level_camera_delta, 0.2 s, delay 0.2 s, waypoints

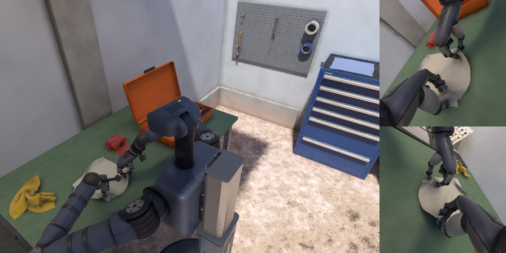R -322 973 930, 0 100 0, -95 0 -31, 0, tips 16 41 122, 24 55 124, 6 54 124, -10 43 56, -22 42 51. L -403 972 814, 0 100 1, 22 1 -98, 22, tips 15 -28 124, 24 -65 125, 6 -65 125, -10 -41 65, -22 -39 59. Base. Camera 1803, 0 58 82, 100 -1 0

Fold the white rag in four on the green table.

R499499499500500500501t500502499i500499499m500499500r499500500l501499500 L499485498501500500518t500509500i500491500m500491500r500500501l501500500 B500500500
